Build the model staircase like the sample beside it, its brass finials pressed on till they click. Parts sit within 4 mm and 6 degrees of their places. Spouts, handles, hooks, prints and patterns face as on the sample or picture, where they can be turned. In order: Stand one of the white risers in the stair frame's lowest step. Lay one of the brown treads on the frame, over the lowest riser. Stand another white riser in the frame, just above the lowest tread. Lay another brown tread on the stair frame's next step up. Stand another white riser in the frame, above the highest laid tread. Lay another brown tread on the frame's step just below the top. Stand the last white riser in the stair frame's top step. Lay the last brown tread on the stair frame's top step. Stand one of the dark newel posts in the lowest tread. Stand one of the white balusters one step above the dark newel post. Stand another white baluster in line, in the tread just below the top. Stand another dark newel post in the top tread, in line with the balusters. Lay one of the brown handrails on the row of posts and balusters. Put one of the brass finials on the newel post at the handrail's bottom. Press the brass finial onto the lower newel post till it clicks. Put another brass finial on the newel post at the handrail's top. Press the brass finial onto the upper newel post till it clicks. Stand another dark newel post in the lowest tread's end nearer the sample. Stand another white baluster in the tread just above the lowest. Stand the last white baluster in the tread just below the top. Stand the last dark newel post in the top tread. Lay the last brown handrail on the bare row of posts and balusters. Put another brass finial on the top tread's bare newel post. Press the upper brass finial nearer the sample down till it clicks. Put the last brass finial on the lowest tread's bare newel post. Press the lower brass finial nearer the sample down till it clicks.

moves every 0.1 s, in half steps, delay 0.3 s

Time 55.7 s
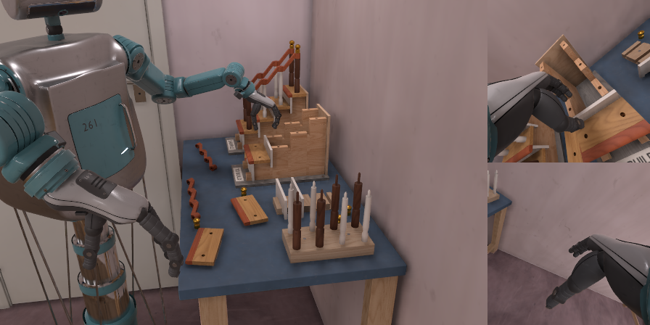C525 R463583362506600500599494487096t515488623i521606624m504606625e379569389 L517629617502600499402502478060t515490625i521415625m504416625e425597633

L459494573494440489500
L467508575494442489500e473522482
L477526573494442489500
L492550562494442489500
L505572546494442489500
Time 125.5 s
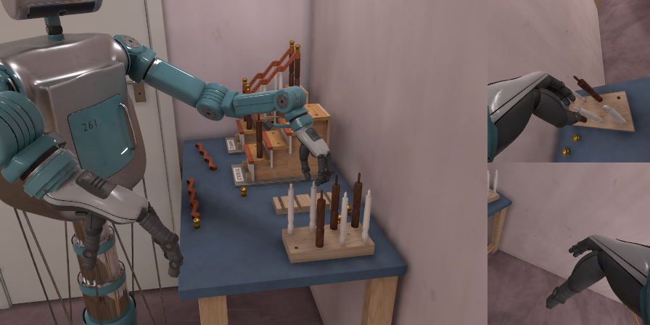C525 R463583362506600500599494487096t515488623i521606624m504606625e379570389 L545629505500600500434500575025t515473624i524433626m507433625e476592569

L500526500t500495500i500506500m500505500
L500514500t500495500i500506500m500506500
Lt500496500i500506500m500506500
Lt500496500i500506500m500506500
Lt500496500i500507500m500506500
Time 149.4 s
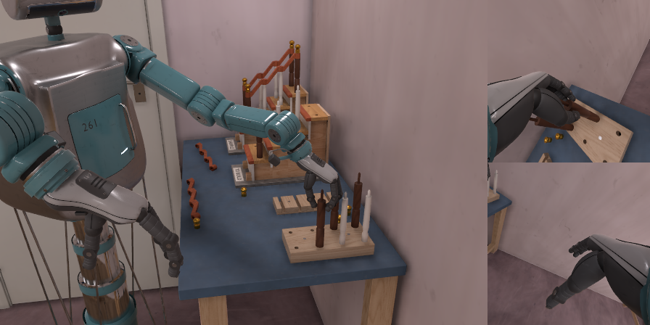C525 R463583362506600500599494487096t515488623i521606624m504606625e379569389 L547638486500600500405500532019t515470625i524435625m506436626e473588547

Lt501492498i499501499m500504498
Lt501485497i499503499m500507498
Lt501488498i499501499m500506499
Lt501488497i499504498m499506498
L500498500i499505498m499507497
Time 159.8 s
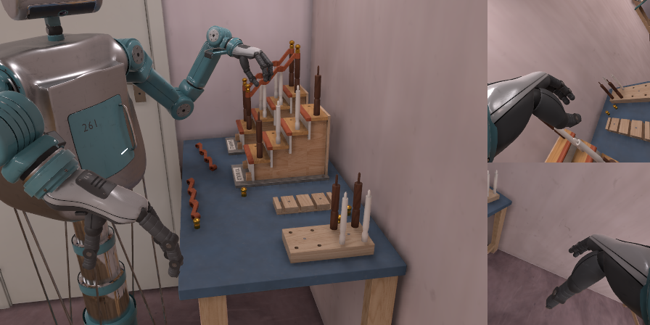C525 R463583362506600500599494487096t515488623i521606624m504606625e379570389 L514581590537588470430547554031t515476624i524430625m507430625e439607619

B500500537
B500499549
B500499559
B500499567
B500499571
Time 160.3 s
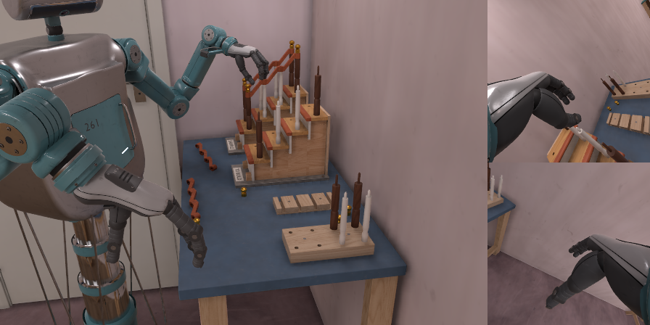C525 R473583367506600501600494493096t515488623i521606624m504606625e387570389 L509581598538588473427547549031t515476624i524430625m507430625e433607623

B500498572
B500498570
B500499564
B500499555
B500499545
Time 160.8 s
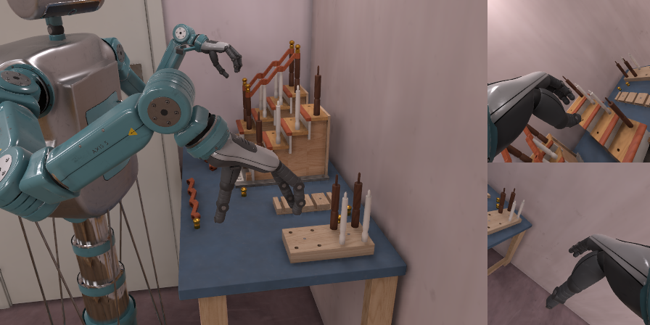C525 R508583395505600502598494518096t515488623i521606624m504606625e420570394 L485581627544588483417547529031t515476624i524430625m507430625e405607632

B500499533
B500500518
hold
hold
hold
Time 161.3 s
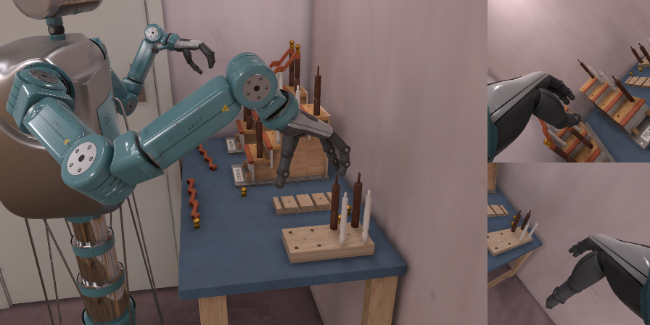C525 R530583422505600503593494537096t515488623i521606624m504606625e444570404 L462581645547588492413547512031t515476624i524430625m507430625e383607634

hold
hold
L499508502t500498500i500501500m500502500
L497520503t501496499i500500501m500501500
L496538505t501489498i499504500m500504499
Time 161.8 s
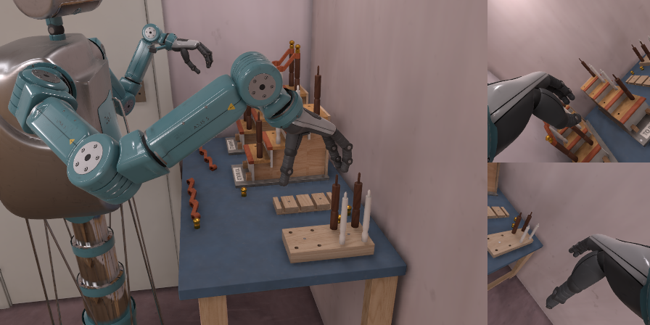C525 R531583423505600503592494538096t515488623i521606624m504606625e445570405 L461581646547588492413547512031t515476624i524430625m507430625e382607634

L495554506500498503500t500499500i500499500m500501500
L495574509500494506500t501492499i500504499m500504499
L494590510499492510500t500505501i501500500m500500501
L491602511500490513500
L490604512501490514500
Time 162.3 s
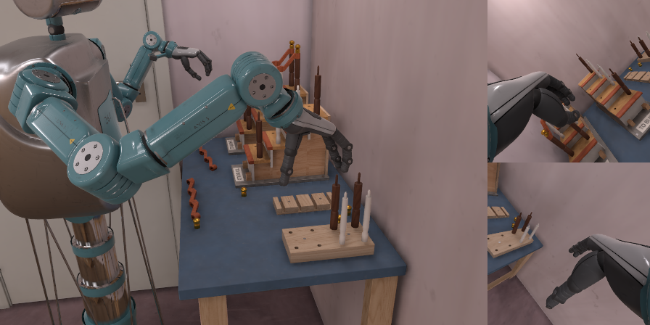C525 R531583423505600503592494538096t515488623i521606624m504606625e445570405 L460590647546589493412546511023t515470624i523432625m507433625e379611630

L488604514503488515500
L487604515501488517500e480520462
L486606517500490516500e485520463
L487606518501490514500e488516465
L488604516504488514500
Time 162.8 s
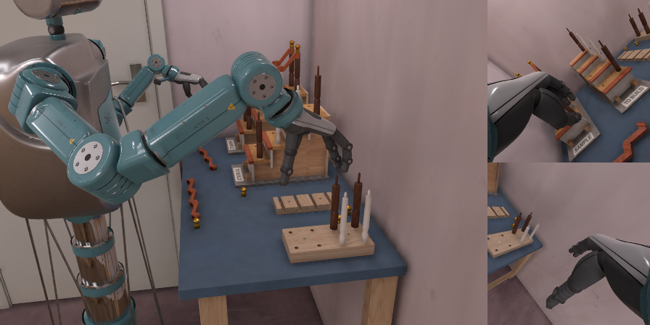C525 R531583423505600503592494538096t515488623i521606624m504606625e445570405 L457617650535594497406535502026t515474624i524433625m507433625e371618619

L490602515502490513500
L490602515502492510500
L493598515502494507500
L496582510
L502564507
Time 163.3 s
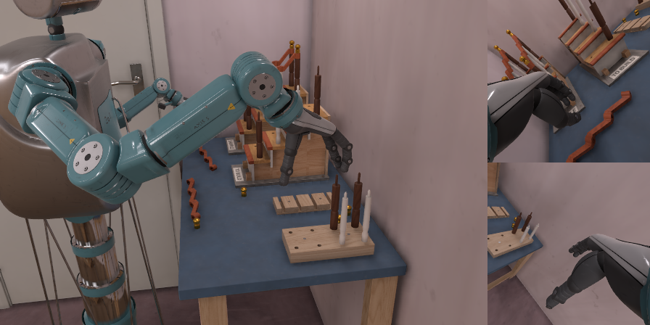C525 R531583423505600503592494538096t515488623i521606624m504606625e445570405 L454646655523597500403523494026t515474624i524433625m507433625e368622610

L505542504
L504526501
L503512500
hold
hold
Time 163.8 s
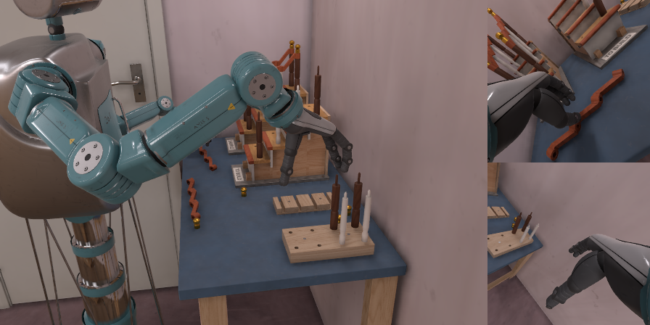C525 R531583423505600503592494538096t515488623i521606624m504606625e445570405 L453663657521598502403521492026t515474624i524433625m507433625e369624607

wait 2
L500510500
L503520500499500502500
L507532498e517506493
L508540499t500498500i500502500m500503500
L508536499t500495500i500504500m500505500
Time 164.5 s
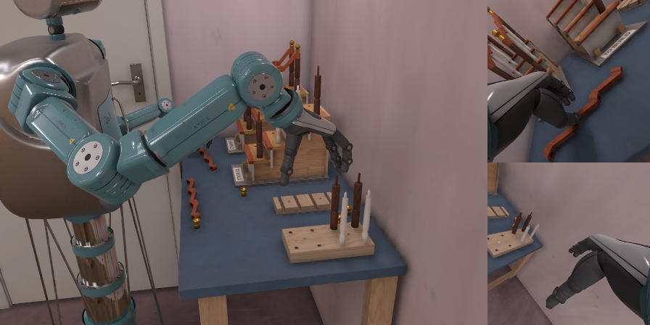C525 R531583423505600503592494538096t515488623i521606624m504606625e445570405 L454666657521598502403521492026t515474624i524433625m507433625e370624607

L504526501i500505500m500506500
L503514500t500496500i500505500m500506500
Lt500496500i500505500m500506500
Li500505500m500506500
Lt500496500i500505500m500506500
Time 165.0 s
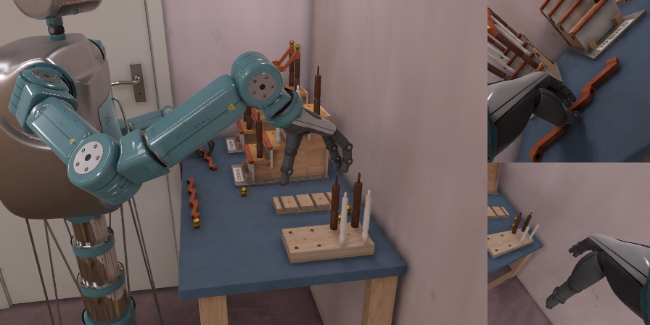C525 R531583423505600503592494538096t515488623i521606624m504606625e445570405 L455674657520598501402520492018t516470624i524437625m507438626e373625606

Lt500501500i499505500m500501499
L499500502i499505500
Lt500495498i499501499m500504498
Lt501488497i499503498m499507498
L500500500t501482495i499505498m499509497
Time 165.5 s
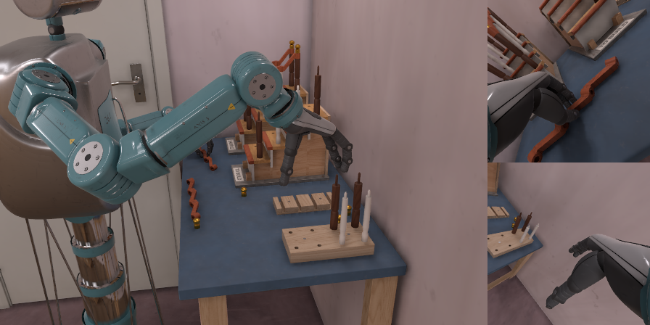C525 R531583423505600503592494538096t515488623i521606624m504606625e445570405 L455674657521598501402521492011t516469625i524443626m507443626e373625606

L500490500i499506498
L503482500t501484495
L507474498i499507497m499509496
L512468492
L526454483497498500500
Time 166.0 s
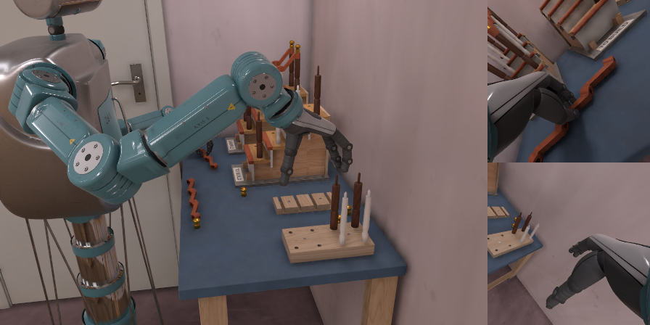C525 R531583423505600503592494538096t515488623i521606624m504606625e445570405 L455673657520598501402521492008t516466624i524443625m506444626e373625606

L539444476492498501500
L553432469480494504500
L563422467469490508500
L567418465458486512500e581488522
L568418467450484512500
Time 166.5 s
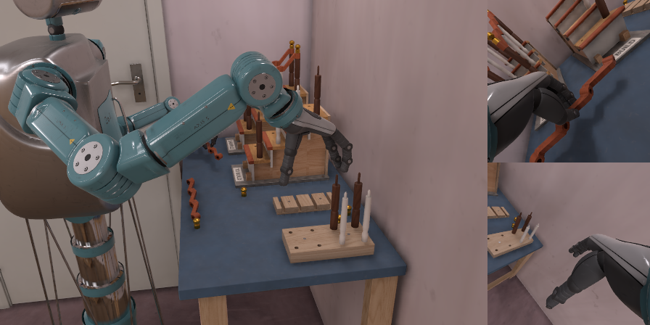C525 R531583423505600503592494538096t515488623i521606624m504606625e445570405 L462661653520598497402519490008t516467624i524443625m506445625e375625607

L567418468447482512500
L567418471446482514500
L567420471444482513500
L567420471444482513500
L567422468446482514500
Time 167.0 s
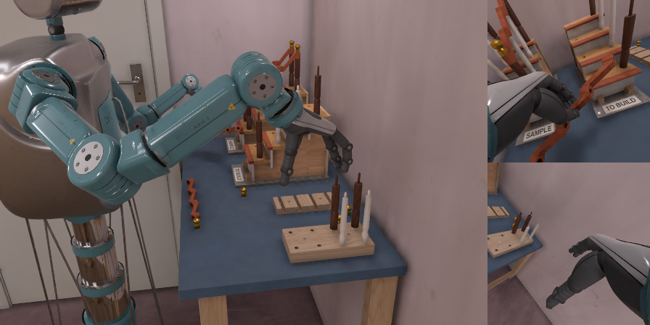C525 R531583423505600503592494538096t515488623i521606624m504606625e445570405 L479640643512591460404501472008t516467624i524443625m506445625e395621613

L567422468449482514500
L568424467449484514500
L570426465449484514500
L571428461447484515500
L569432457450484515500
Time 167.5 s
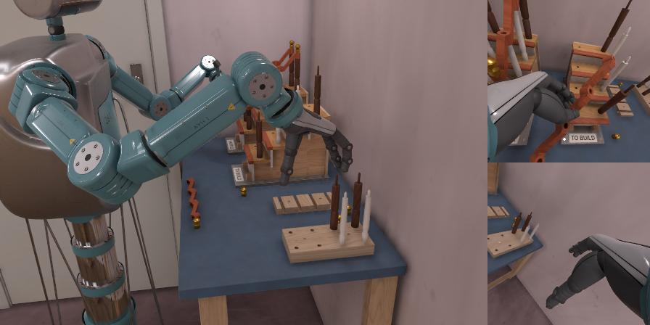C525 R531583423505600503592494538096t515488623i521606624m504606625e445570405 L497617633512563423411472463008t516467624i524443625m506445625e418609617

L570436452453484515500
L571440448456486515500t500484495i498506498
L574444442464488511500
L572450438475492508500
L565458440486496504500
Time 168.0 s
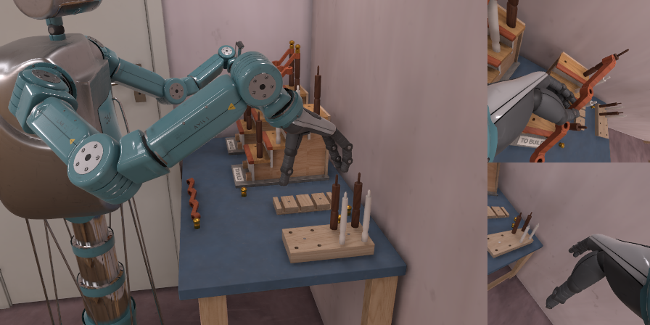C525 R531583423505600503592494538096t515488623i521606624m504606625e445570405 L516598621518524405422444471008t516467624i524443625m506445625e434594614

L556468448
L542484460499498502500
L528498471
L515508486
L505514497
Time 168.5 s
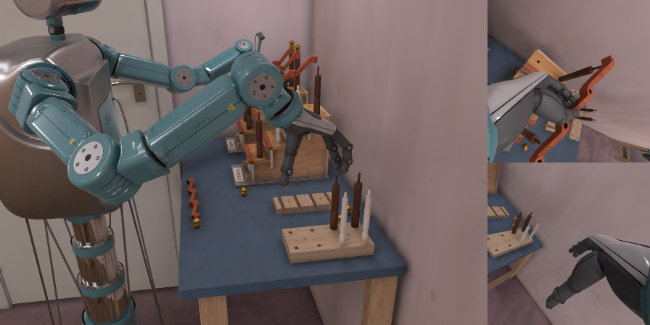C525 R531583423505600503592494538096t515488623i521606624m504606625e445570405 L533586606521509403426436478008t515466624i523443625m506445625e445583608

L500512500
L499506502t499485495m500509495
hold
hold
hold
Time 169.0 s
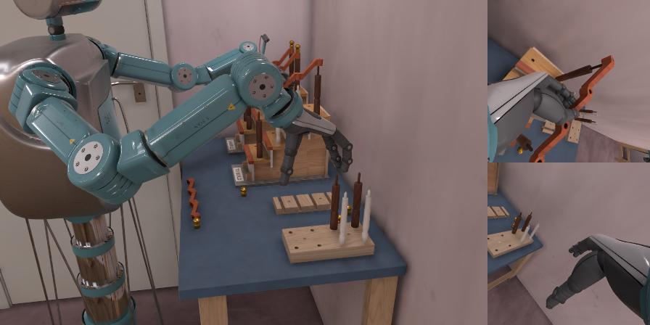C525 R531583423505600503592494538096t515488623i521606624m504606625e445570405 L536588603522509403427436478008t515466624i523443625m506445625e446581606

L502502501501500496500
L503506503501500490500
L503510500502500489500
L503514500501500490500
L502518501
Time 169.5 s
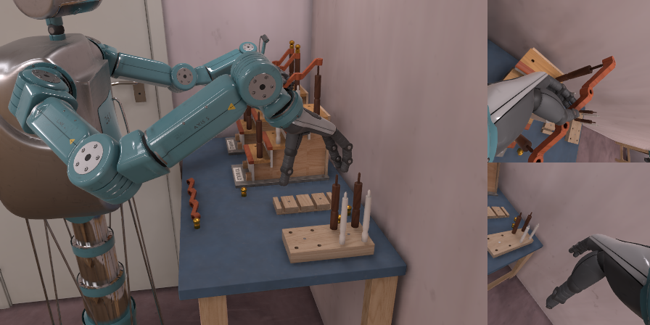C525 R531583423505600503592494538096t515488623i521606624m504606625e445570405 L536588603522509403425438477008t515467624i523443625m506445625e446581606

L502522501
L500526500
L500530500
L500528500
L500522500
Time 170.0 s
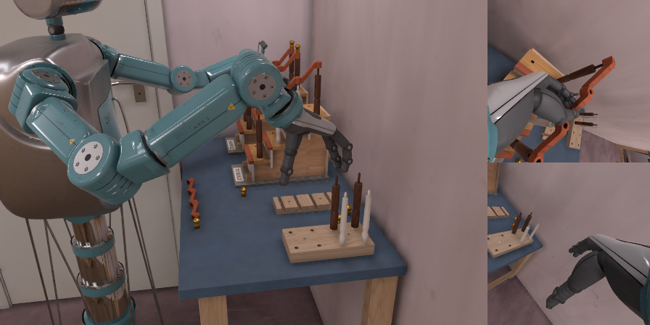C525 R531583423505600503592494538096t515488623i521606624m504606625e445570405 L537593603522508403422442477008t515467624i523443625m506445625e445583606

L500512500
hold
hold
hold
hold
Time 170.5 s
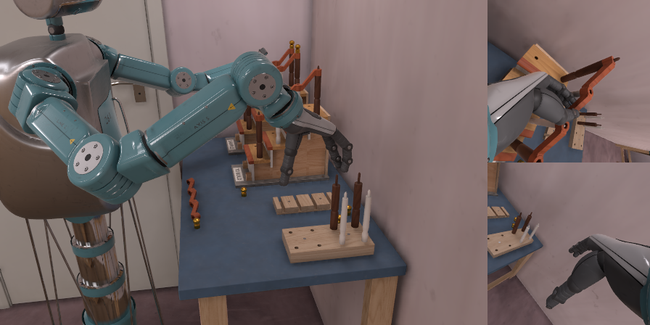C525 R531583423505600503592494538096t515488623i521606624m504606625e445570405 L537599603522508403422442477008t515467624i523443625m506445625e444585607

L500502500t499492498i500503499m500505498
Lt501500500i500501500m500501500
Lt500501500i500499500m500499500
Lt500501500i500498500m500498500
Lt499501500i500497500m500497500
L499500502t499498500i499500500m500501500
R493506499 L498500509t499504499i500495500m500494500
R484512494501500498500 L496498517t500506499i500493500m500491500
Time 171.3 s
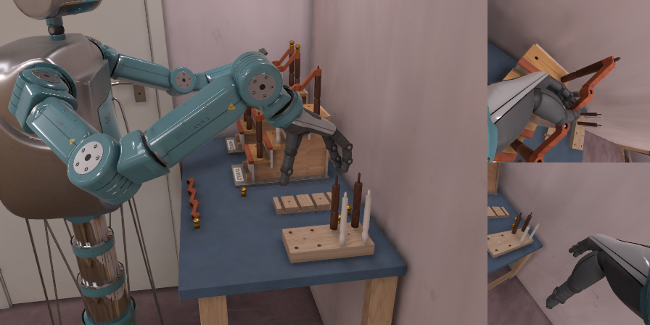C525 R531583423505600503592494538096t515488623i521606624m504606625e445570405 L537599603523508403422442477012t516469625i523442625m506443625e444585607

R476526482504498493500 L488492529i501493500
R472540471507496485500 L479488537500502500500t500502500
R477552462514492475500 L464474527504502498500
R484554457519490466500e409512456 L450462509510504498500
R480548462519492463500 L444460489517506496500t500499500
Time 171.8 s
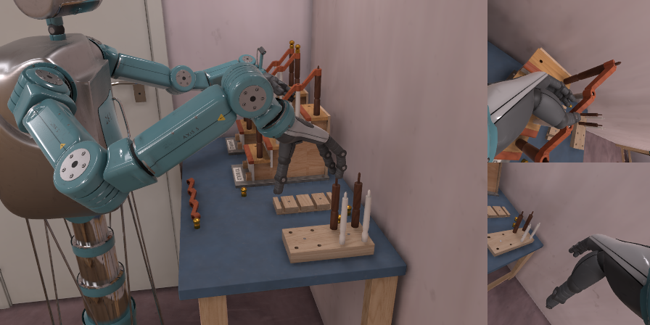C525 R527587421509600505592490539096t515488623i521606624m504606625e440571401 L535598608522508403422442477025t515474624i523434625m506434625e444584609

R473538474517496468500e423518476 L444462476524510494500e479544487
R468534488516496472500e434552496 L445466469526514494500e476538498
R453530499516498472500e427586514 L448474463531516492500e474532506
R435524508516502469500 L450482457533518492500e477528502
R423518510517506465500 L451490453536518492500e475526508
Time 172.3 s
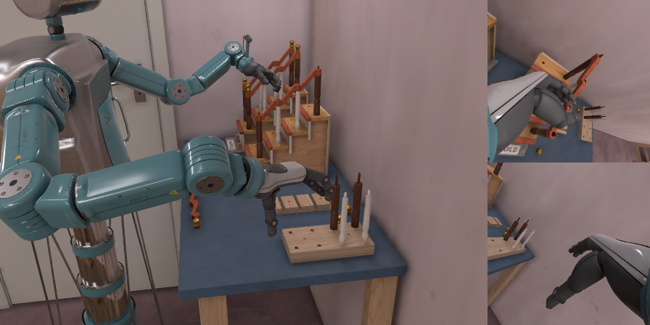C525 R522598413536591521581458540096t515488623i521606624m504606625e418576391 L521589607518522404419448473025t515473624i524434625m506433625e439593607

R409516517517508462500 L452506443543520490500e463528521
R401518520517512462500 L454526431547524488500e458530524
R410520515513512469500 L461542426550526488500
R427522508509508481500 L469554426550526488500
R454520505504502490500 L478560428550528488500
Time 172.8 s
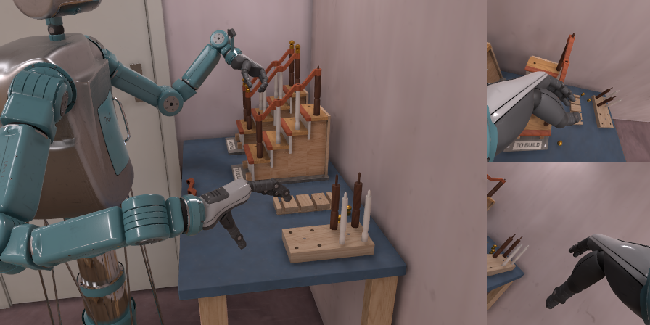C525 R504602416563571531564429529096t515488623i521606624m504606625e395601401 L508588595507553416411466471025t515473624i524434625m506433625e432601609

R475514502 L482564429549528486500
R489508501 L484564430549528486500
L484566430549528486500
L484566430550530485500
L485566429548528484500
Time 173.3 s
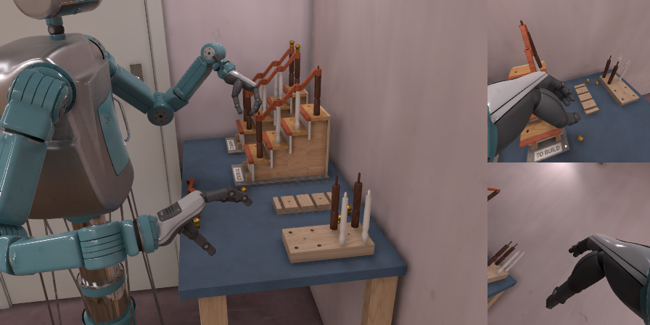C525 R490606417574560531556420522096t515488623i521606624m504606625e378615418 L500605577498585448402488484025t515473624i524434625m506433625e424608609

L482568426543526484500
L480566425536522489500
L482556435525514492500
L483544449514508496500
L488528465505504497500
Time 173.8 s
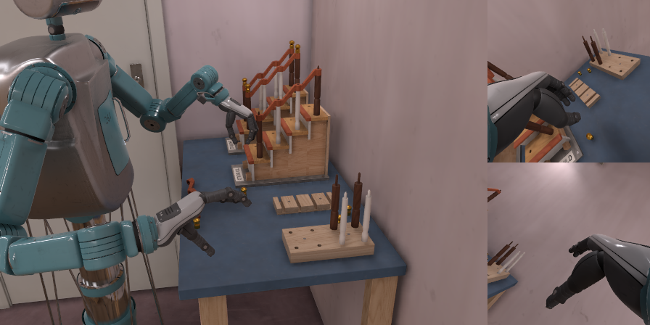C525 R490607418574560531556420522096t515488623i521606624m504606625e378615419 L496623559503599489400504507025t515473624i524434625m506433625e421613605

L491516479
L495508490
hold
hold
hold
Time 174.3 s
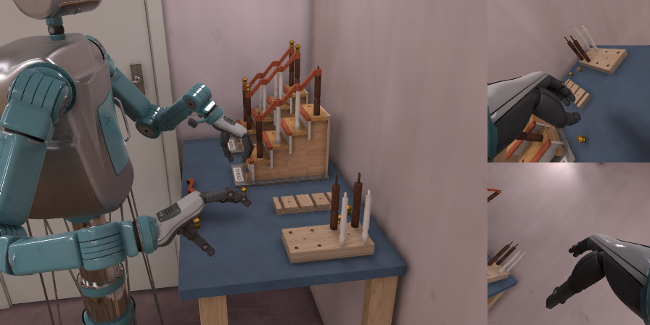C525 R490607418574560531556420522096t515488623i521606624m504606625e378615418 L493632549506600499401506513025t515473624i524434625m506433625e419617599

B500501502
B501503510
B503506522
B504510534
B505514544
B506516553
B507518561
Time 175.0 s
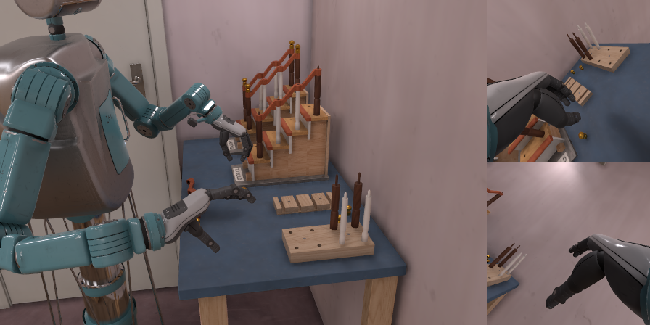C525 R493607422573560534555420524096t515488623i521606624m504606625e381615420 L492632554506600499401506510025t515473624i524434625m506433625e416617601

B507520567
B508522572
B508523576
B508524577
B508523576
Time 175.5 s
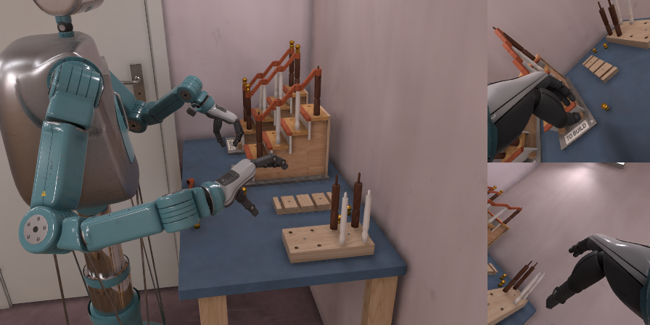C525 R513607458564560548549420535096t515488623i521606624m504606625e404615432 L484632586506600500401506489025t515473624i524434625m506433625e400617617

B508522574
B507521571
B507520566
B506518558
B505515549
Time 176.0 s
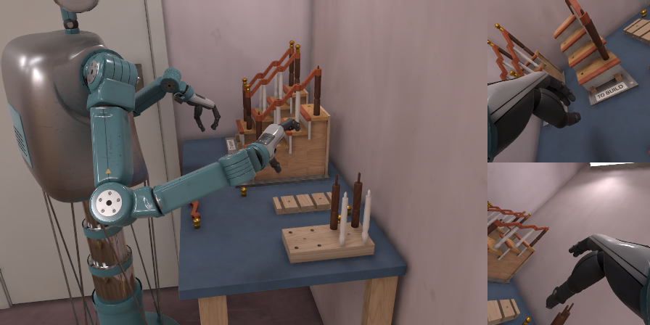C525 R527607512547560564537420548096t515488623i521606624m504606625e430615456 L462632627506600501408506461025t515473624i524434625m506433625e372617632

B504512540
B504509530
B503505519
hold
hold
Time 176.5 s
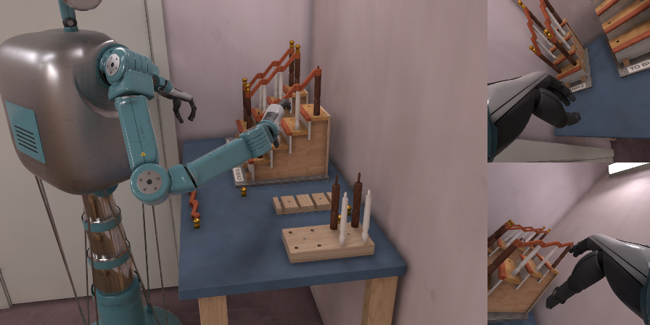C525 R526606553533560573526420554096t515488623i521606624m504606625e443615477 L439632651506600503419506442025t515473624i524434625m506433625e350617637

hold
hold
hold
hold
hold
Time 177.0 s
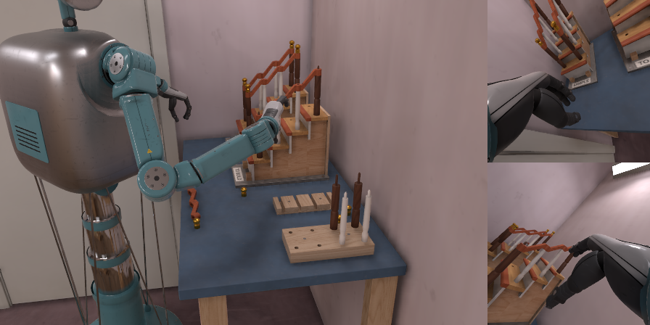C525 R526607558530560574524420555096t515488623i521606624m504606625e445615481 L435632654505600503420506440025t515473624i524434625m506433625e347617637

Ri501500500m501500500
Ri502500500m502500500
hold
Ri502500500
hold
hold
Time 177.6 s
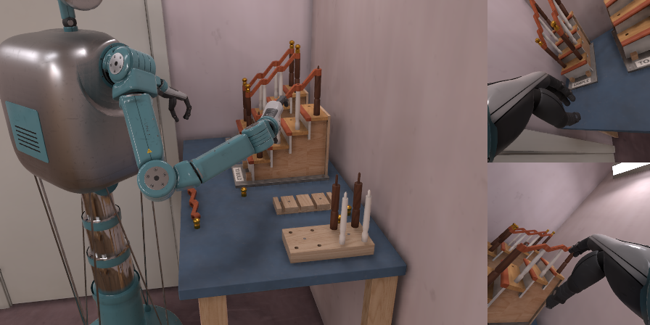C525 R526607559530560574524420555096t515488623i522605624m505606625e445615481 L435632654505600503421506440025t515473624i524434625m506433625e347617637

hold
R504506495
R512516489t500502501i500494501m500497500
R524528478496504505500t500508501i500489501m500492500
R535538469492508509500t500512501i500486501m500488500
R546546455484518518500t500513501i500488500m500488500
R554550444475528526500i500489500m500488500
R556548435467534532500t500505499i500489500m500488500
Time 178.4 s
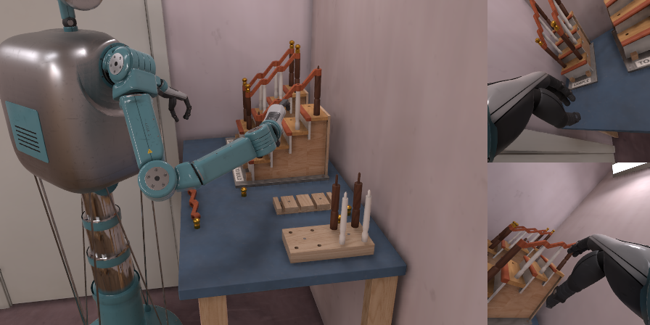C525 R528610556531561573525421556096t515490624i524599625m506603625e446615481 L435632654505600503421506440025t515473624i524434625m506433625e347617637

R557544433464536532500t500503498i500489500m501488500
R561544436464540530500t500507499i500489500m501488500
R562550443464542530500t500511500i500490500m500488500
R562560456465544528500t500511500i500494500m500493500
R561568469466548524500t500511500i500496500m500495500
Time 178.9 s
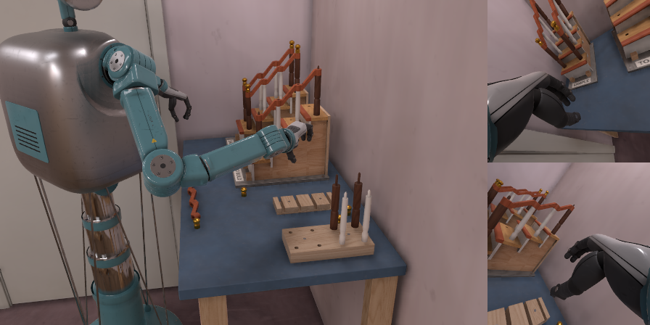C525 R542623541528583549556444562064t515504625i524581626m506584625e453603470 L435632654505600503421506440025t515473624i524434625m506433625e347617637

R561574481468550522500t500502500m500499500
R559580487469550521500t500508499i499494499m500494499
R553584490472548521500t500501500i500500499m500498500
R548586494476542516500t500505500i500501500
R532580496482528511500t500508499i500498500m500497499
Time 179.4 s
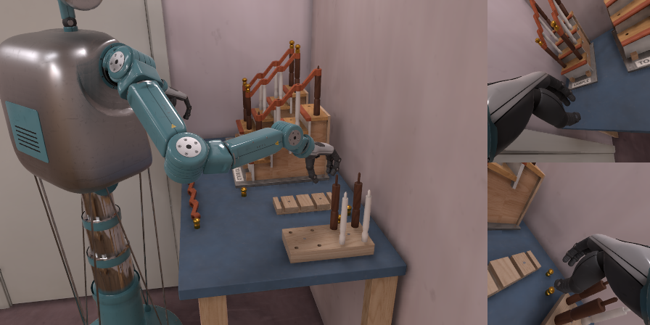C525 R558640528518598511588479544040t515518624i524571626m507573625e467596474 L435632654505600503421506440025t515473624i524434625m506433625e347617637

R517570499492516506500t501520495i499491498m499491497
R508552499497506503500t500502500i500499500m500499500
R503532500t500495501i501504500m500504501
R500516500
R499506502i500504501
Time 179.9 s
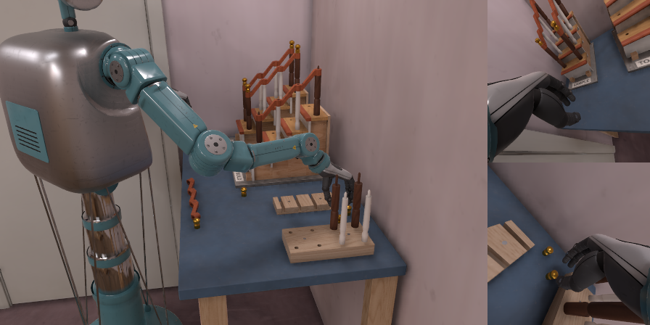C525 R568661525505599489599497516024t515528623i523566625m506567624e478602492 L435632654505600503421506440025t515473624i524434625m506433625e347617637

hold
hold
hold
R500506500
R501516498
R503528497
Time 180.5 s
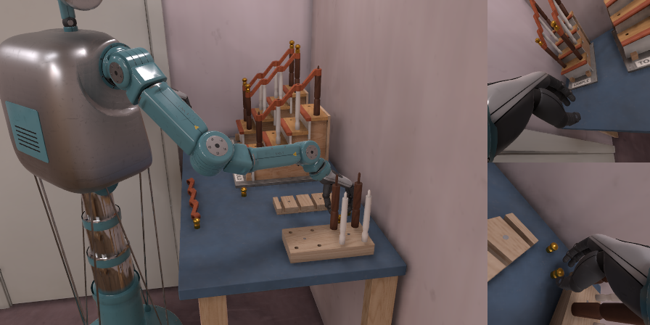C525 R568665525505599489599497516033t515523624i523571626m506571625e478604495 L435632654505600503421506440025t515473624i524434625m506433625e347617637

R503534497t500502500i500496499m500498500
R501530498t500505500i500494499m500496500
R501522498i500495500m500496500
R500512497t500504500i500496500m500496500
Rt500503500i500497500m500496500
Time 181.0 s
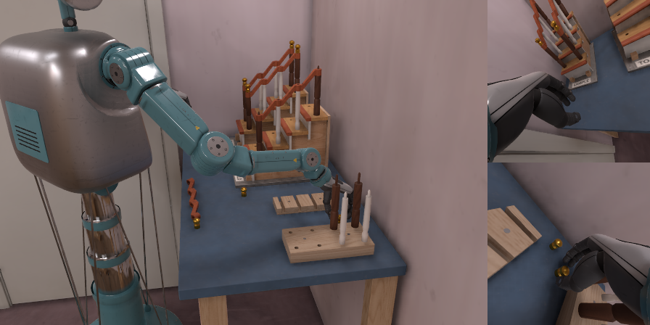C525 R569671524505599489599497516031t515524624i523569625m506570625e478605497 L435632654505600503421506440025t515473624i524434625m506433625e347617637

Rt500503500i500495500m500496500
Rt500503500m500496500
Rt500504500i500496500m500496500
Ri500495500m500496500
Rt499504500m500495500
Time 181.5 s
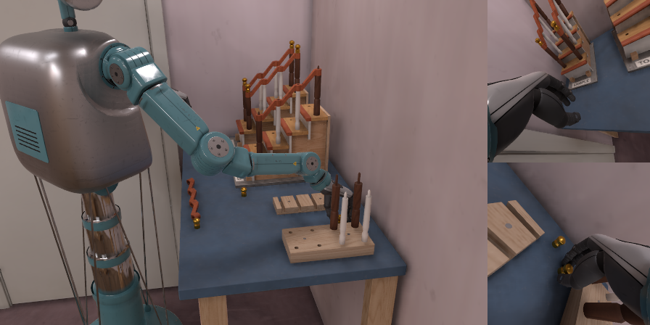C525 R569673524505599489599497516019t516529624i524562625m506564625e478606499 L435632654505600503421506440025t515473624i524434625m506433625e347617637

Rt499499500i500495500m500495500
Rt500503499i500499499m500500499
Rt501508498i500498499m500499499
Rt502514496i499498498m500497498
Ri499496499
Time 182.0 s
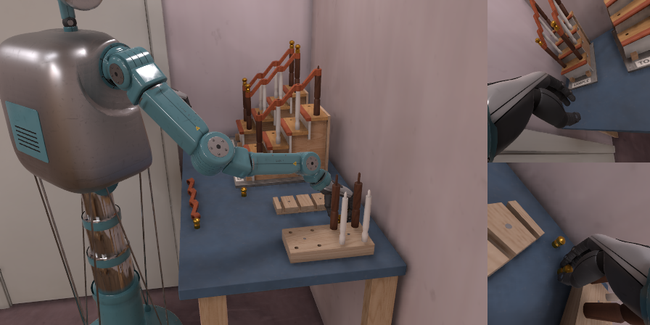C525 R569673524505599489599497516013t515530625i524557626m506559626e478606499 L435632654505600503421506440025t515473624i524434625m506433625e347617637

R500498500t501511497i499495499m500494498
R500490500i499494498
R499482502t500509497m499493497
R496474507
R491468513
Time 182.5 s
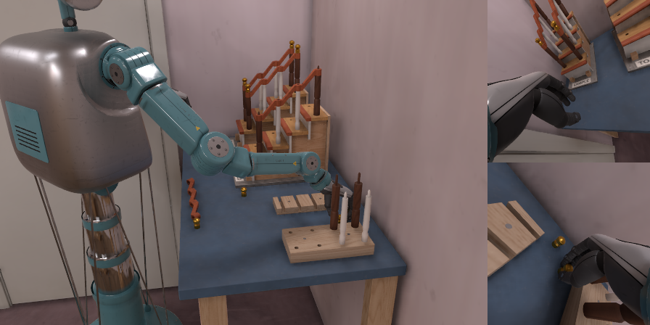C525 R569673524505599489599497516010t516534624i524558626m507560625e478606499 L435632654505600503421506440025t515473624i524434625m506433625e347617637

R481458528
R471450543
R460438558501500498500
R452430567500498497500
R448426569500488500500
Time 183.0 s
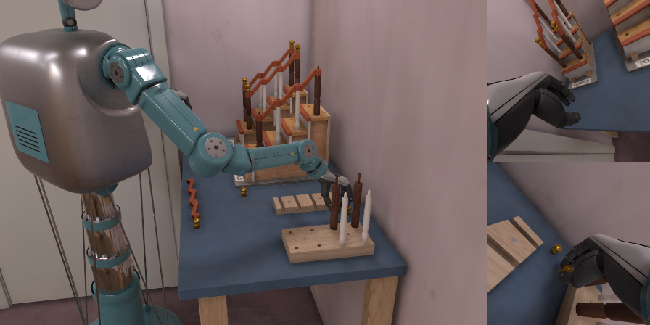C525 R566664529505599489599497516010t516534624i524557625m506559625e477605495 L435632654505600503421506440025t515473624i524434625m506433625e347617637

R444428568500480500500
R443426567502472501500
R441426563502466501500
R438424560500462503500
R433424556500460503500
